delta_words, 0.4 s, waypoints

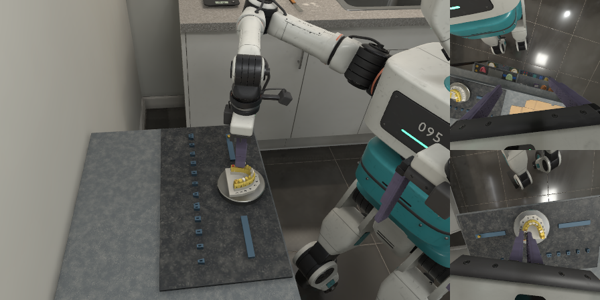R 58 636 617, 0 100 0, -15 0 -99, 9. L 319 491 293, 0 100 0, 51 0 -86, 128. Camera 1584, 2 70 72, 100 -3 0

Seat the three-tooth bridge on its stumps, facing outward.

R down 7 away 1 cw 1 close 9 L right 0
